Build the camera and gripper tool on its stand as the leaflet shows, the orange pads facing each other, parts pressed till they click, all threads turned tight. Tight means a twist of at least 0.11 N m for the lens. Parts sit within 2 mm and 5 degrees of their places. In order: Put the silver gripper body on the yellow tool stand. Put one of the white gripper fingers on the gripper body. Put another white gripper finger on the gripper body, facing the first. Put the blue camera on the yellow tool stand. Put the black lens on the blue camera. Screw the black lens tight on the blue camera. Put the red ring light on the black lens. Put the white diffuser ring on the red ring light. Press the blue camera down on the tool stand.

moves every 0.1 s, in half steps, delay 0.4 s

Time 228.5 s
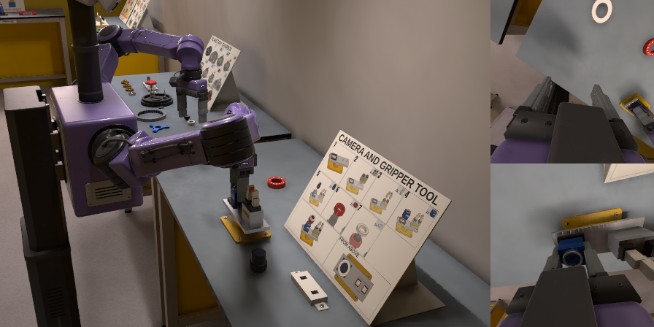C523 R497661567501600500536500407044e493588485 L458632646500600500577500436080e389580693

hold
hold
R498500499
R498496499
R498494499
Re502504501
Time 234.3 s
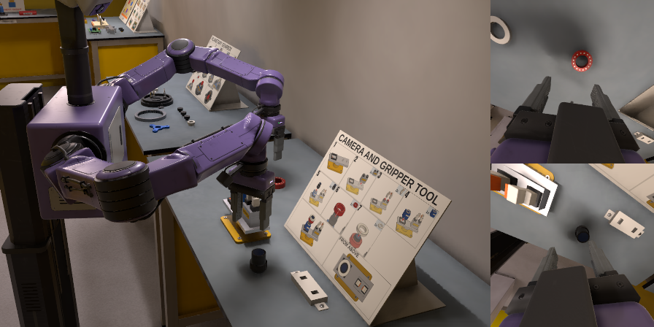C523 R506651510499600500589501454062e451598448 L520655622498600500569501428080e451587667

R499510502
hold
hold
hold
R498502499500494500500
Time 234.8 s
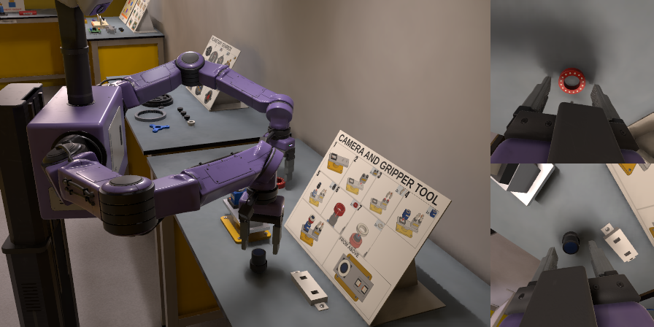C523 R510664506499600500597501477062e451604447 L526671622500600500571501430080e456596664

R498504499500486500500
R498508501500474500500
R498510501500466500500
R498522501500466500500
R498534501500470500500e502524499
R498548501e502524499
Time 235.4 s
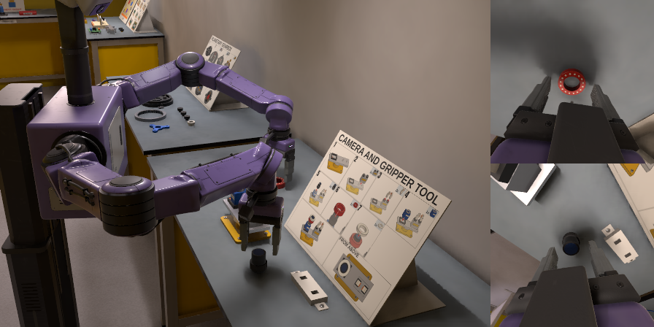C523 R510664506500600500598500480062e451604447 L527671622500600500571500430080e456596664

R498552499500490500500e502526499
R498546499e502514501
R500532500e502510501
R500518500
hold
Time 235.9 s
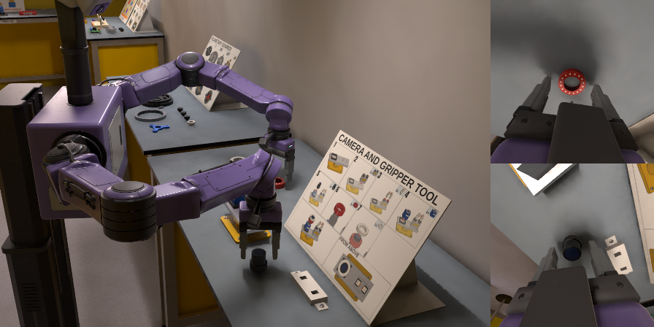C523 R510670506499600500600501501062e452607447 L526671623500600500571500430080e456596664

hold
R500500500500500500460
R500498500500500500460
R500498500500500500460
R500498500500500500490
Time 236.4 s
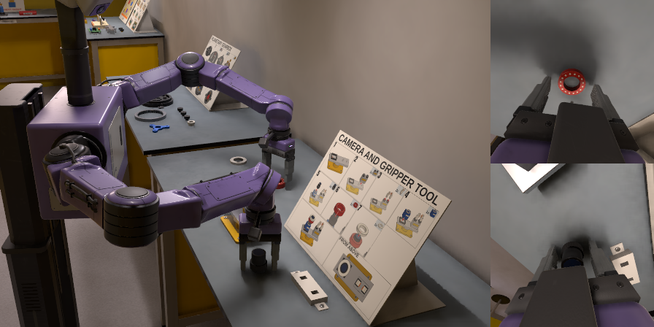C523 R510676506500600500600500503062e452609447 L527671623500600500571500430080e456596664

R500500500500500500490
R500500500500500500490
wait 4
R498490499
R498480501
R490458505501492498500
R481442513500482500500
R461428526500460500500
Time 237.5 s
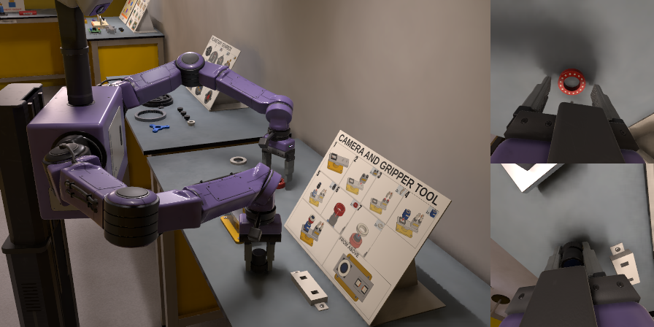C523 R510676506499600500600501503039e452609447 L527671622500600500571500430080e456596664

R445428538500442500500
R428438551500422500500e494486498
R423452562498408499500e503492503
R425462569498400501500e516494511
R433466572499398502500e523488520
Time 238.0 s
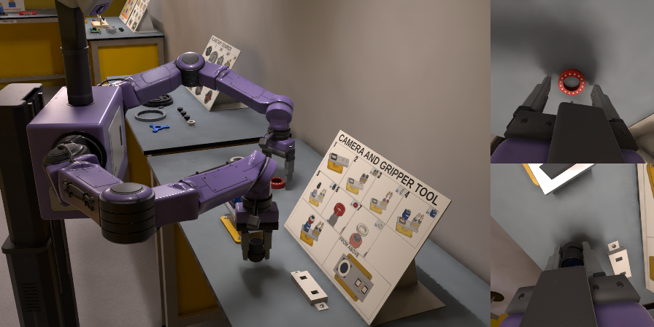C523 R507668508500600500599500512039e451606446 L527671622500600500571500430080e456596664

R444466575499398502500e533486529
R456466577499398502500e541486537
R468466580500398500500e548488548
R478466581500398500500e552492555
R492466583502398501500e554496562
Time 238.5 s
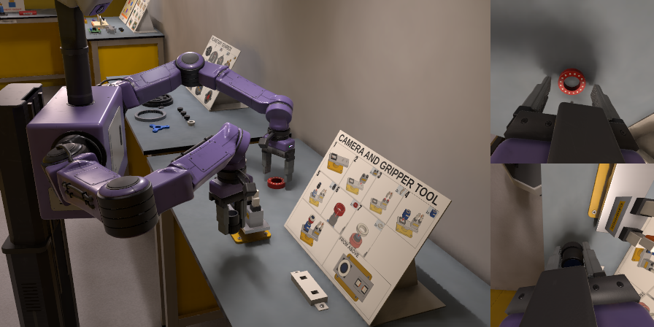C523 R492657521501600500572500569039e452604447 L527671622500600500571500430080e456596664

R501464586502398501500e557496574
R513466588502398501500e557504580
R523464590500400500500e556504586
R536468590500402500500e553512593
R542470590500406500500e547514594
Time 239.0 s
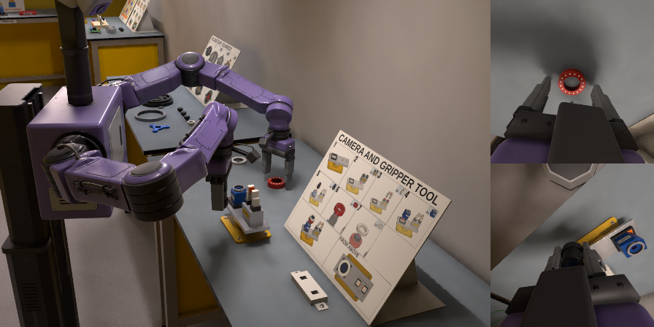C523 R485650537501600499505501600039e462601457 L527671622500600500571500430080e456596664

R544488582502416501500
R542504569502428499500
R532526547502448499500 L498500499
R522536530501468498500
R512536514501484498500
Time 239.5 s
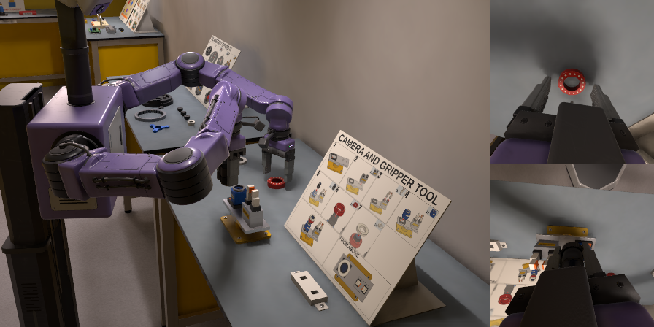C523 R491643556499600499436500577039e473602476 L527671623500600500571500430080e456596664

R505526506
R502514501
hold
hold
hold
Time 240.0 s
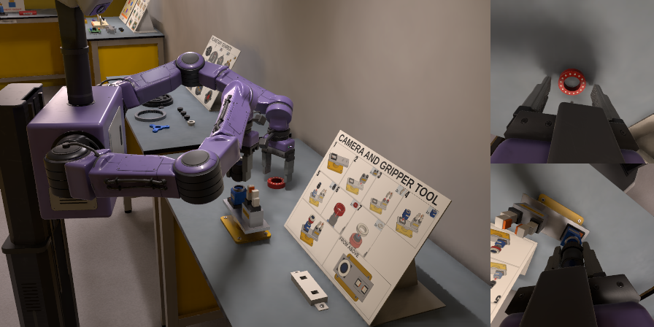C523 R497647567500600500412500548039e478609487 L526672622500600500571500430080e456596664

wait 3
R498508499
R497516497
R497520497
R499518498e501520498
hold
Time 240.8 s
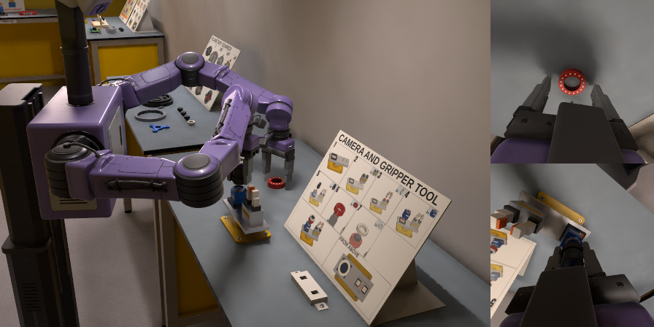C523 R497649567500600500412500548039e478610487 L526672623500600500571500430080e456596664

hold
L500500500
hold
hold
R500504500500524500505
